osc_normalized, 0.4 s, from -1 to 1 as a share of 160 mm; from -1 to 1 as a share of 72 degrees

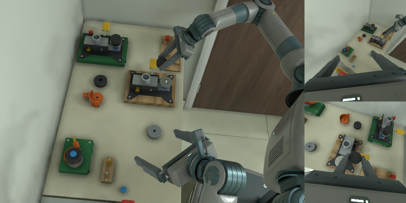R 619 -299 896, 48 20 -85, 40 -92 1, 48. L 493 236 1193, 62 -39 -68, -54 -84 0, 128. Base. Camera 451 649 2049, 11 -54 -84, -94 -32 8

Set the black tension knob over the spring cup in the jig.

[-0.158, 0.198, -0.068, 0.000, -0.009, 0.050, 0.40, 0.000, 0.002, 0.000, 0.000, 0.000, 0.000, -1.00, 0.000, 0.000, 0.000]
